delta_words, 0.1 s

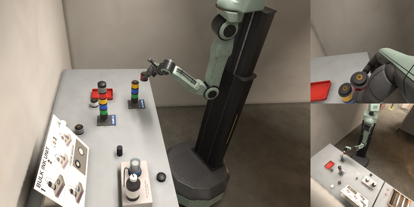R 1 854 1378, -61 78 15, 24 0 97, 27, tips 19 23 149, 20 85 150, 8 54 76, -13 51 68. Base. Camera 1106, 5 61 79, 100 -8 0

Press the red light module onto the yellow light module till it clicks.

R left 9 down 2 away 2 tipaway 0 close 15t502527494i503475494m500500500r500500501 B500500500
